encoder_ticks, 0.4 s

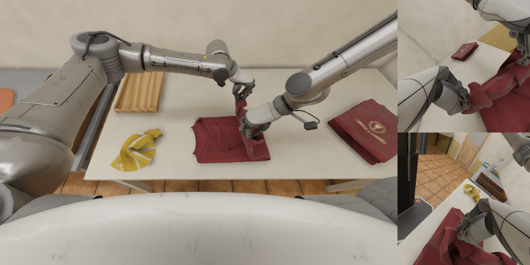R joints 122 60 -146 141 147 -1 -70, 386 -198 193, -1 -4 -100, -4 100 -4, 0, tips 17 40 136, 26 54 136, 6 56 136, -11 52 131. L joints 81 23 -82 95 83 -38 -1, 573 -192 192, 0 -10 -100, -3 99 -10, 1, tips 16 -38 135, 24 -55 136, 6 -55 137, -11 -52 132. Torso joints 794. Base. Head 0 60. Camera 122 -2 676, 49 0 -87, 0 -100 0
3433,2734,383,3656,3720,2039,1257,0,17,40,136,26,54,136,6,56,136,-11,52,131,2967,2309,1113,3124,2989,1620,2038,1,16,-38,135,24,-55,136,6,-55,137,-11,-52,132,794,0,0,2048,2049,2734

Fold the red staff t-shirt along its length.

3419,2598,378,3659,3708,2155,1326,0,20,64,126,22,40,130,6,49,132,-11,51,131,2927,2354,1105,3161,2967,1652,2018,0,19,-61,126,21,-40,130,6,-47,132,-11,-52,132,793,0,0,2048,2048,2734
